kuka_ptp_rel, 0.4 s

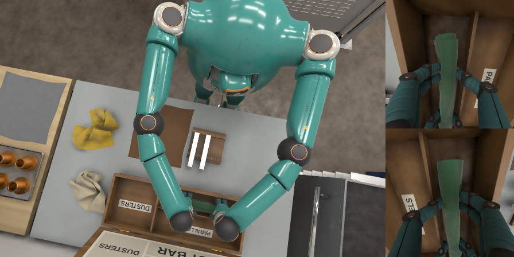R joints 98 24 -81 40 96 -83 -144, 620 -75 897, -1 1 -100, -100 0 1, 23, tips 0 -18 146, 12 23 147, -12 23 147. L joints 98 21 -79 38 -87 84 37, 620 60 897, 0 1 -100, 100 0 0, 24, tips 0 18 146, 12 -23 147, -12 -23 146. Torso joints 469. Base. Camera 459 -79 1804, -16 -3 -99, -19 98 0

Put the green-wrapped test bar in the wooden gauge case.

R: PTP_REL {A1 -0.26, A2 -0.27, A3 -0.01, A4 -0.41, A5 -0.13, A6 0.22, A7 -0.22}
R: GRIP(8.3)
L: PTP_REL {A1 -0.35, A2 -0.27, A3 -0.11, A4 -0.27, A5 -0.12, A6 -0.38, A7 -0.46}
L: GRIP(8.4)
